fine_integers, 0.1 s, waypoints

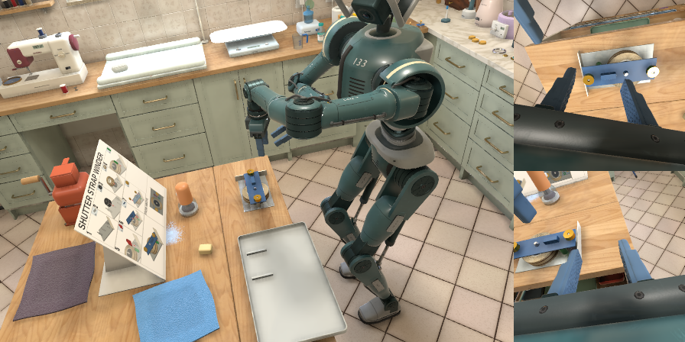R 360 -110 111, 89 0 -45, -1 -100 0, 50. L 425 -3 160, 0 0 -100, 37 93 0, 60. Base. Camera 548 1052 880, -7 -79 -61, -98 18 -13
36041,-11045,11083,26715,-77,16490,4973,42512,-349,16033,5918,30829,65,6023,0,0,0

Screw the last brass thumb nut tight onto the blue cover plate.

36126,-11030,11038,26681,25,16405,4973,42121,-91,16039,5227,31031,72,6023,-68,5,-2
